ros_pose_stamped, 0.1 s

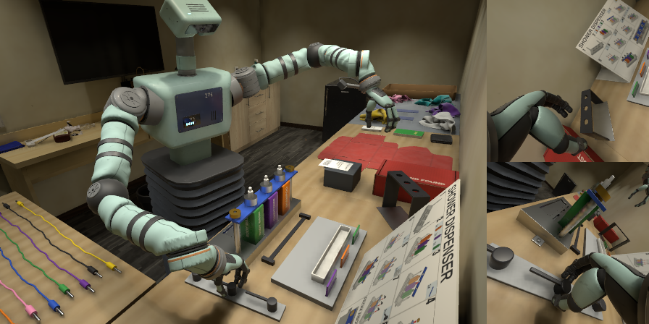R 538 -236 23, 0 0 -100, -4 100 0, 29, tips 13 18 105, 20 60 105, 5 60 105. L 567 333 280, 1 0 -100, -100 9 -1, 48, tips 13 -9 105, 20 -69 105, 6 -70 105. Base. Camera 943 -502 544, -72 57 -40, 64 76 -6
right_pose: {position: {x: 0.5384, y: -0.2357, z: 0.0234}, orientation: {x: 0.021, y: -1.000, z: 0.001, w: 0.000}}
right_gripper: {position: 0.0293}
right_thumb: {thumb_x: 0.0128, thumb_y: 0.0178, thumb_z: 0.1047}
right_index: {index_x: 0.0196, index_y: 0.0596, index_z: 0.1052}
right_middle: {middle_x: 0.0051, middle_y: 0.0598, middle_z: 0.1051}
left_pose: {position: {x: 0.5666, y: 0.3326, z: 0.2805}, orientation: {x: -0.676, y: 0.737, z: -0.003, w: 0.001}}
left_gripper: {position: 0.0479}
left_thumb: {thumb_x: 0.0132, thumb_y: -0.0091, thumb_z: 0.1046}
left_index: {index_x: 0.0200, index_y: -0.0692, index_z: 0.1053}
left_middle: {middle_x: 0.0058, middle_y: -0.0699, middle_z: 0.1051}
base: {forward: 0.0000, left: 0.0000, turn_left: 0.000}

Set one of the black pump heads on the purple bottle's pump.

right_pose: {position: {x: 0.5383, y: -0.2355, z: 0.0226}, orientation: {x: 0.021, y: -1.000, z: 0.001, w: -0.001}}
right_gripper: {position: 0.0208}
right_thumb: {thumb_x: 0.0128, thumb_y: 0.0228, thumb_z: 0.1047}
right_index: {index_x: 0.0196, index_y: 0.0546, index_z: 0.1052}
right_middle: {middle_x: 0.0050, middle_y: 0.0549, middle_z: 0.1051}
left_pose: {position: {x: 0.5664, y: 0.3326, z: 0.2806}, orientation: {x: -0.676, y: 0.737, z: -0.003, w: 0.001}}
left_gripper: {position: 0.0482}
left_thumb: {thumb_x: 0.0132, thumb_y: -0.0089, thumb_z: 0.1047}
left_index: {index_x: 0.0199, index_y: -0.0691, index_z: 0.1054}
left_middle: {middle_x: 0.0057, middle_y: -0.0708, middle_z: 0.1051}
base: {forward: -0.0001, left: 0.0000, turn_left: 0.000}
